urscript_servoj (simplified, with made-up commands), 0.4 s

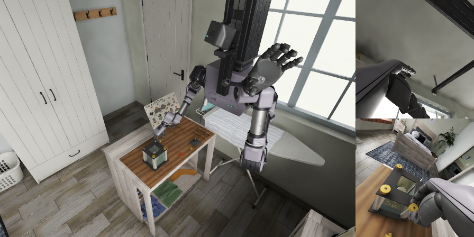R joints -45 31 101 -6 -23 46, 217 -443 184, -1 0 -100, 97 -23 -1, 16, tips 15 31 124, 22 62 125, 5 63 125, -12 42 56, -28 40 51. L joints 65 18 125 150 55 -150, 512 331 1127, 86 44 25, 36 -18 -92, 96, tips 15 12 123, 26 -105 124, 5 -106 125, -16 -106 122, -40 -102 103. Torso joints 760. Base. Camera 979 482 1322, -58 -55 -61, -69 72 0
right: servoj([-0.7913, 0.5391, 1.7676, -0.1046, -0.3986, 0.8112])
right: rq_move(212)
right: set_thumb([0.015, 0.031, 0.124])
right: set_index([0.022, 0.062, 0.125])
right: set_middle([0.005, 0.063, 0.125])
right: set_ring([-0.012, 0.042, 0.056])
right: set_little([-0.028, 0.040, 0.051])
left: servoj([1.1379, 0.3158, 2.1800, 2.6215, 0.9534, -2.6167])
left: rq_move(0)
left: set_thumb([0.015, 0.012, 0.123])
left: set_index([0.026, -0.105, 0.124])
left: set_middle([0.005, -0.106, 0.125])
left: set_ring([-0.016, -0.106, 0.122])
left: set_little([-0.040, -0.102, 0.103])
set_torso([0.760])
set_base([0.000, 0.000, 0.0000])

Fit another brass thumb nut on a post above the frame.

right: servoj([-0.7027, 0.7932, 1.7996, 0.8870, -0.4092, -0.3036])
right: rq_move(252)
right: set_thumb([0.017, 0.050, 0.118])
right: set_index([0.021, 0.052, 0.122])
right: set_middle([0.005, 0.054, 0.121])
right: set_ring([-0.012, 0.043, 0.056])
right: set_little([-0.027, 0.039, 0.052])
